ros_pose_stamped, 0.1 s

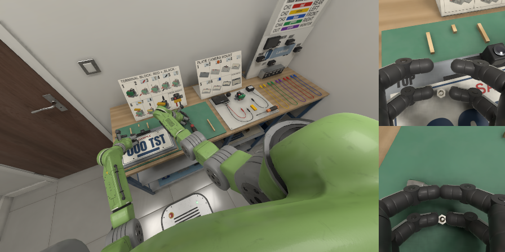R 645 -231 30, 20 -67 -72, -96 -29 0, 0, tips 19 -8 130, 18 5 130, -18 11 130, -18 -11 130. L 604 163 72, 74 -20 -64, -26 -97 1, 18, tips 18 17 131, 18 -17 131, -18 -17 131, -18 17 130. Base. Camera 100 -27 769, 52 -22 -82, -39 -92 0
right_pose: {position: {x: 0.6449, y: -0.2307, z: 0.0297}, orientation: {x: 0.744, y: -0.554, z: 0.300, w: 0.224}}
right_gripper: {position: 0.0000}
right_thumb: {thumb_x: 0.0187, thumb_y: -0.0079, thumb_z: 0.1301}
right_index: {index_x: 0.0184, index_y: 0.0047, index_z: 0.1301}
right_middle: {middle_x: -0.0184, middle_y: 0.0112, middle_z: 0.1302}
right_ring: {ring_x: -0.0184, ring_y: -0.0112, ring_z: 0.1304}
left_pose: {position: {x: 0.6043, y: 0.1635, z: 0.0723}, orientation: {x: 0.899, y: -0.115, z: 0.419, w: 0.058}}
left_gripper: {position: 0.0178}
left_thumb: {thumb_x: 0.0184, thumb_y: 0.0169, thumb_z: 0.1309}
left_index: {index_x: 0.0184, index_y: -0.0170, index_z: 0.1309}
left_middle: {middle_x: -0.0184, middle_y: -0.0172, middle_z: 0.1306}
left_ring: {ring_x: -0.0184, ring_y: 0.0169, ring_z: 0.1302}
base: {forward: 0.0000, left: 0.0000, turn_left: 0.000}

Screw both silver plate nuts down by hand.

right_pose: {position: {x: 0.6446, y: -0.2302, z: 0.0405}, orientation: {x: 0.744, y: -0.554, z: 0.300, w: 0.224}}
right_gripper: {position: 0.0006}
right_thumb: {thumb_x: 0.0187, thumb_y: -0.0065, thumb_z: 0.1292}
right_index: {index_x: 0.0184, index_y: 0.0016, index_z: 0.1284}
right_middle: {middle_x: -0.0184, middle_y: 0.0079, middle_z: 0.1287}
right_ring: {ring_x: -0.0184, ring_y: -0.0078, ring_z: 0.1287}
left_pose: {position: {x: 0.6045, y: 0.1635, z: 0.0722}, orientation: {x: 0.899, y: -0.115, z: 0.419, w: 0.058}}
left_thumb: {thumb_x: 0.0184, thumb_y: 0.0168, thumb_z: 0.1309}
left_index: {index_x: 0.0184, index_y: -0.0170, index_z: 0.1310}
left_middle: {middle_x: -0.0184, middle_y: -0.0173, middle_z: 0.1305}
left_ring: {ring_x: -0.0184, ring_y: 0.0170, ring_z: 0.1301}
base: {forward: 0.0000, left: 0.0001, turn_left: 0.000}
